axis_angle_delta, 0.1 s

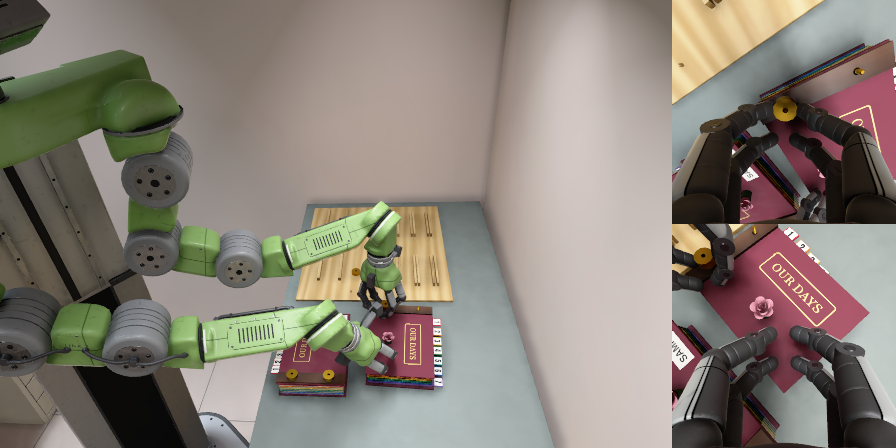R 405 422 67, 3 58 -82, 100 -5 0, 12, tips 18 -14 146, 18 14 147, -18 15 147, -18 -14 147. L 314 532 66, 0 0 -100, 99 16 0, 20, tips 18 19 147, 18 -17 147, -18 -13 146, -18 14 146. Base. Camera 864 -87 904, -61 55 -57, 70 71 -7

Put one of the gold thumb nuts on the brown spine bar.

right position: 0.0 -0.1 -0.4; rotation: -0.93 0.35 0.08 0.2; gripper: 1.2; thumb: 0.0 0.0 0.0; index: 0.0 0.1 -0.1; middle: 0.0 0.3 0.1; ring: 0.0 -0.1 0.1
left position: -0.8 0.1 0.0; rotation: 0.00 0.00 -1.00 26.8; gripper: 0.5; thumb: 0.0 -0.3 -0.1; index: 0.1 0.2 -0.1; middle: 0.0 -0.1 0.0; ring: 0.0 0.1 0.0
base: 0.0 0.0 0.0
